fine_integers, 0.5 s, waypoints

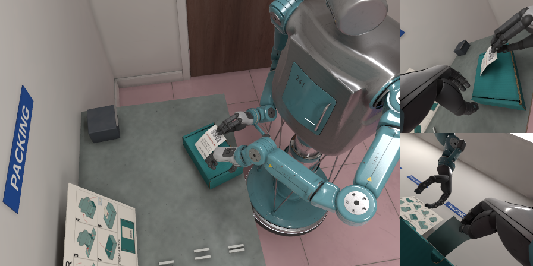R 379 -123 131, 97 -8 -24, 24 6 97, 0, tips 17 44 123, 22 53 125, 7 53 125. L 456 3 138, 5 -2 -100, -59 80 -4, 41, tips 15 -19 125, 21 -75 125, 4 -75 125. Base. Camera 804 453 1211, -28 -47 -84, -85 53 -2
37915,-12332,13074,13667,13584,9780,0,1662,4405,12320,2164,5310,12512,698,5255,12490,45575,262,13808,-9698,29406,-484,4147,1520,-1875,12451,2077,-7506,12525,381,-7539,12527,0,0,0

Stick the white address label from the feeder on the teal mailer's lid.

38131,-12406,10354,13676,13585,9777,0,2045,7498,10617,1873,3091,11374,492,3864,11693,45609,257,13797,-9698,29406,-487,4176,1535,-1854,12452,2070,-7451,12527,359,-7509,12540,-1,-2,-1
